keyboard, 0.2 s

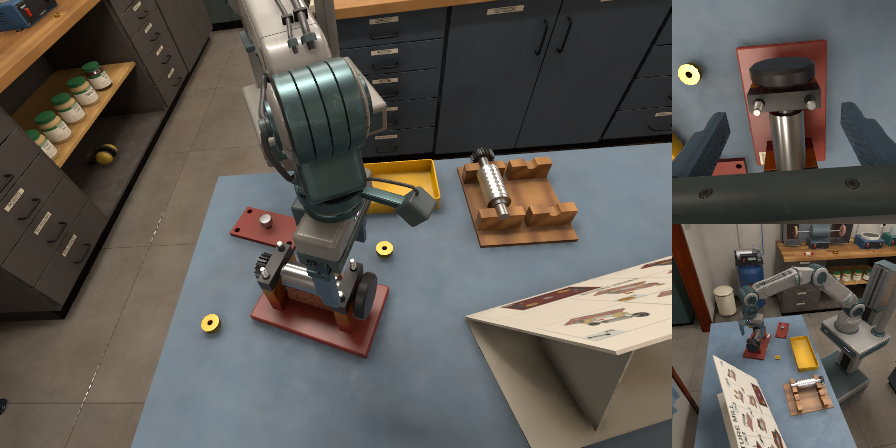R -37 391 249, -1 100 -1, -36 -1 -93, 90. Camera 548, -10 77 63, 99 12 0

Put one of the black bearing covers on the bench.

-
